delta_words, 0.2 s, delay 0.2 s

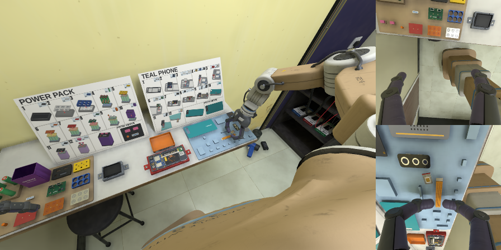R 208 591 434, -29 95 -12, 38 0 -93, 14, tips 0 -15 130, 0 15 131. L -423 383 35, 0 100 0, 86 0 51, 126, tips 0 75 146, 0 -74 147. Base. Head -30 50. Camera 619, 0 77 64, 100 0 0

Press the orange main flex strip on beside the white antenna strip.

R left 2 near 1 open 1t500500500i500499500 L right 0 tipaway 0 B500500500
